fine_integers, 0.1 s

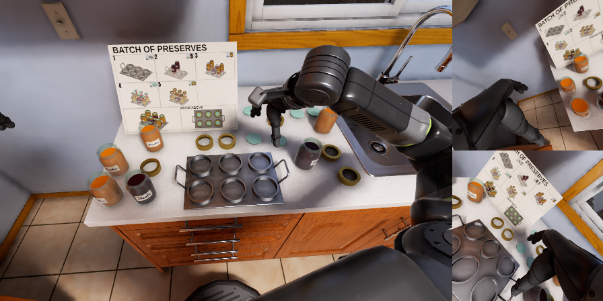R 402 -257 191, 0 0 -100, 100 0 0, 96, tips 15 -12 123, 23 106 124, 6 106 125, -10 40 66, -21 39 59. L 460 291 273, 0 0 -100, -100 0 0, 96, tips 15 12 123, 23 -106 124, 6 -106 125, -10 -40 66, -22 -39 60. Base. Head -20 50. Camera 65 -25 566, 61 -22 -76, -34 -94 0
40226,-25729,19076,-22212,-22198,36,9600,1511,-1229,12299,2321,10558,12427,610,10636,12531,-1014,4030,6585,-2137,3886,5945,46010,29068,27262,22186,-22182,16,9600,1512,1230,12299,2320,-10555,12428,614,-10616,12531,-1003,-4028,6605,-2156,-3936,5962,0,0,0,-3507,8683

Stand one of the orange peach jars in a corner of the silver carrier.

40173,-25866,19047,-22221,-22202,3,9600,1492,-1200,12307,2324,10460,12476,615,10636,12531,-1025,4045,6573,-2114,3880,5931,45903,28949,27302,22201,-22203,25,9600,1506,1201,12308,2373,-10457,12477,619,-10617,12531,-1007,-4034,6603,-2137,-3934,5945,6,7,0,-3504,8683
